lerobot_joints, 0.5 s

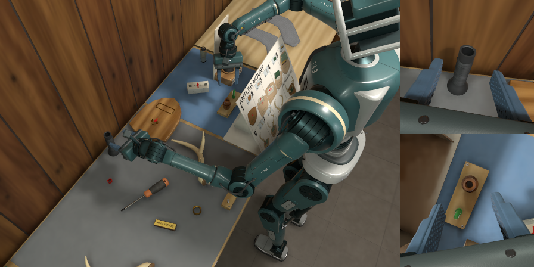R joints 88 22 -103 84 -75 71 -72, 456 -32 159, -19 20 -96, 76 65 -1, 58. L joints 19 20 15 81 -140 43 -28, 632 436 151, 91 -1 -40, -2 -100 0, 60. Torso joints 491. Base. Camera -32 837 1187, 34 -47 -82, -82 -58 -1
{"right_j1.pos": 88.1, "right_j2.pos": 21.6, "right_j3.pos": -102.7, "right_j4.pos": 84.4, "right_j5.pos": -74.5, "right_j6.pos": 71.5, "right_j7.pos": -71.7, "right_grip.pos": 53, "left_j1.pos": 19.2, "left_j2.pos": 20.4, "left_j3.pos": 15.3, "left_j4.pos": 80.6, "left_j5.pos": -140.2, "left_j6.pos": 42.8, "left_j7.pos": -27.8, "left_grip.pos": 55, "t1.pos": 490.6, "forward.pos": 0.0, "left.pos": 0.0, "turn_left.pos": 0.0}

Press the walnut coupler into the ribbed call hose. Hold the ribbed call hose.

{"right_j1.pos": 86.7, "right_j2.pos": 21.4, "right_j3.pos": -103.7, "right_j4.pos": 83.9, "right_j5.pos": -76.6, "right_j6.pos": 70.0, "right_j7.pos": -73.0, "right_grip.pos": 53, "left_j1.pos": 20.1, "left_j2.pos": 19.9, "left_j3.pos": 15.2, "left_j4.pos": 78.3, "left_j5.pos": -141.0, "left_j6.pos": 41.3, "left_j7.pos": -27.7, "left_grip.pos": 55, "t1.pos": 490.6, "forward.pos": -0.2, "left.pos": 0.1, "turn_left.pos": 0.0}
